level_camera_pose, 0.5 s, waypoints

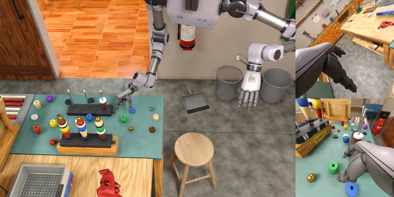R -214 1409 1221, -2 87 -50, -99 5 12, 37, tips 15 11 124, 24 81 126, 5 44 74, -11 40 66, -27 38 59. L 402 1048 958, 0 100 0, 34 0 94, 96, tips 15 12 123, 26 -105 124, 5 -106 125, -16 -106 122, -40 -102 103. Base. Camera 1482, -3 73 68, 100 5 0
R446852555498587450401505512037t500500500i500500500m500500500r500500500l500500500 L600762489500600500534500594096t500500500i500500500m500500500r500500500l500500500 B500500500

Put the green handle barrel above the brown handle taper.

R445863547498587450401505512037
